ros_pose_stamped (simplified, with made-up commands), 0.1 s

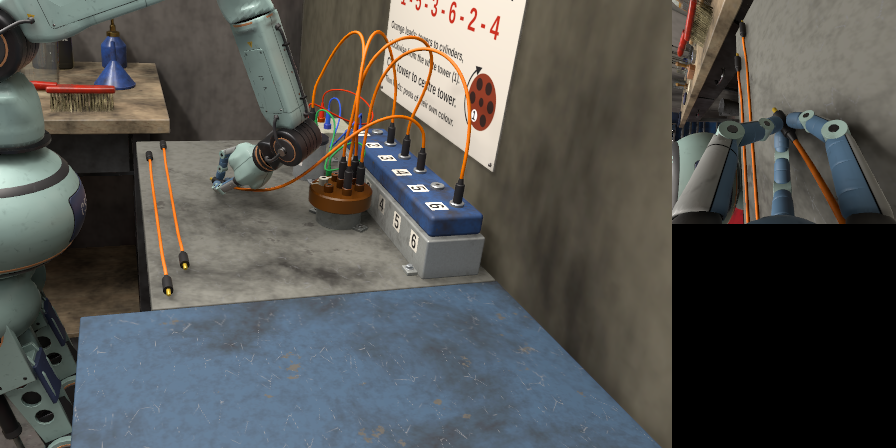R 385 91 24, -43 70 -57, 31 -49 -82, 9, tips 0 -10 144, 13 4 146, -13 4 146. Base. Camera 192 -1217 552, 30 86 -42, 95 -29 8
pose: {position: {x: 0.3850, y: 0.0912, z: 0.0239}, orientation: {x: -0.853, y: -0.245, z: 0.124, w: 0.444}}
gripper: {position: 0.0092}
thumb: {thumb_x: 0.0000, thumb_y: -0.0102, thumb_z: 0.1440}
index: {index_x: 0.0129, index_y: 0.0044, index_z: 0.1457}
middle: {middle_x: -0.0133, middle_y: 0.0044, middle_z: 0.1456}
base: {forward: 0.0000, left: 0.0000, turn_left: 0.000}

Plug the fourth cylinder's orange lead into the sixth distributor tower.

pose: {position: {x: 0.3850, y: 0.0912, z: 0.0429}, orientation: {x: -0.853, y: -0.245, z: 0.124, w: 0.444}}
gripper: {position: 0.0000}
thumb: {thumb_x: 0.0000, thumb_y: -0.0036, thumb_z: 0.1407}
index: {index_x: -0.0030, index_y: -0.0017, index_z: 0.1374}
middle: {middle_x: 0.0026, middle_y: -0.0018, middle_z: 0.1372}
base: {forward: -0.0001, left: 0.0000, turn_left: 0.000}
